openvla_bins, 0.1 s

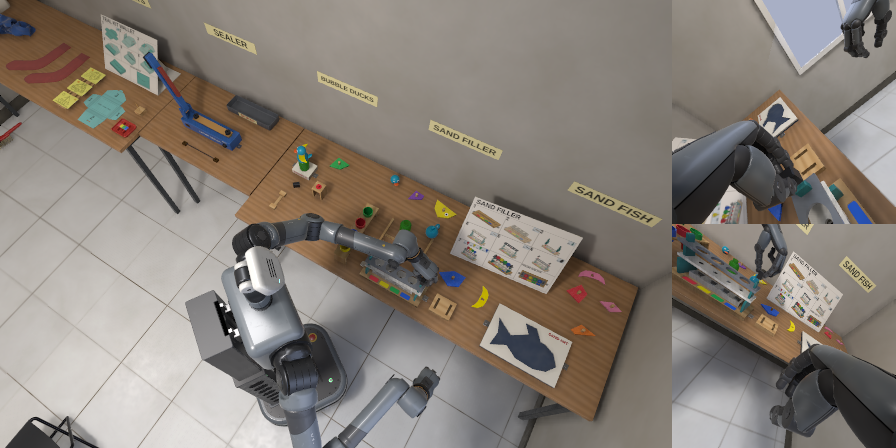R 303 558 1552, 4 46 89, 68 -66 31, 22, tips 17 27 123, 25 66 125, 6 66 125, -13 40 67. L 339 217 1689, 9 48 87, -83 -45 33, 10, tips 17 -32 123, 25 -58 125, 6 -58 124, -14 -42 57. Base. Camera 1798, -5 -46 -89

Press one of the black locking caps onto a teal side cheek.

128 128 128 128 128 128 59 128 128 128 128 128 128 128 128 128 128 128 128 128 128 128 128 128 128 0 128 128 128 128 128 128 128 128 128 128 128 128 128 128 128
